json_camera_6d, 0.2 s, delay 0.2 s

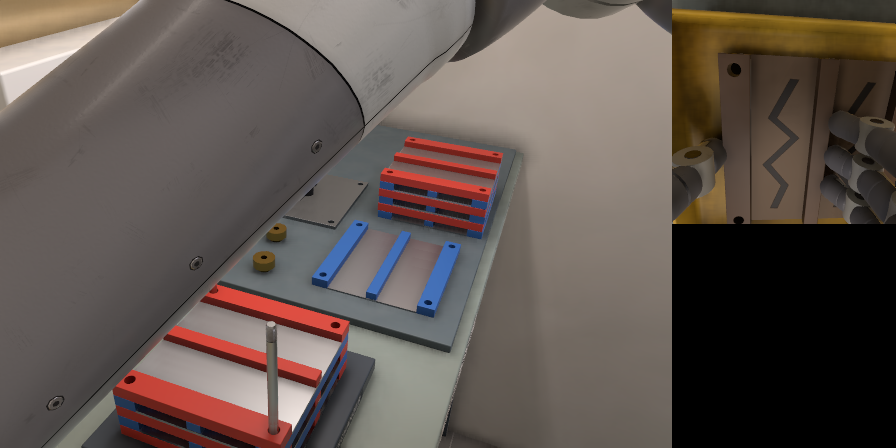R -185 327 277, -9 84 53, -93 -27 26, 80, tips 0 -59 176, 30 44 178, 0 44 178, -30 44 178. Base. Camera 462, 4 -86 -51
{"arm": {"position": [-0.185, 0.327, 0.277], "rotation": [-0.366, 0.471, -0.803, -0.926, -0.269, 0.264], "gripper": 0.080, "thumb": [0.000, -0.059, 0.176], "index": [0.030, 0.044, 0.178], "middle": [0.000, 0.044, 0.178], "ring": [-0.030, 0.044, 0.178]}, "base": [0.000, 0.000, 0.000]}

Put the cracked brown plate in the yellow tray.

{"arm": {"position": [-0.184, 0.329, 0.278], "rotation": [-0.365, 0.469, -0.804, -0.926, -0.272, 0.262], "gripper": 0.085, "thumb": [0.000, -0.062, 0.176], "index": [0.030, 0.048, 0.178], "middle": [0.000, 0.048, 0.178], "ring": [-0.030, 0.048, 0.178]}, "base": [0.000, 0.000, 0.001]}
